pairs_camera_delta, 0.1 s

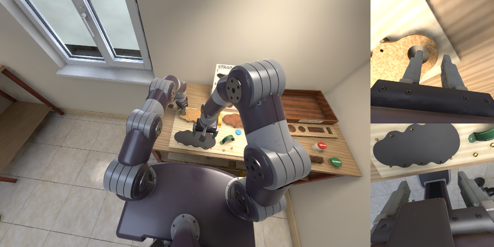R 101 60 747, 0 51 86, 99 12 -7, 94. L -29 -96 982, 1 50 86, -61 -68 40, 37. Base. Camera 846, 0 -51 -86

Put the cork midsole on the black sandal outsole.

R: position x=+0 y=+0 z=+0 | L: position x=+0 y=+4 z=+7 rotation rx=+0.2 ry=+0.0 rz=+0.0 | base forward=+0 left=+0 turn_left=+0.0
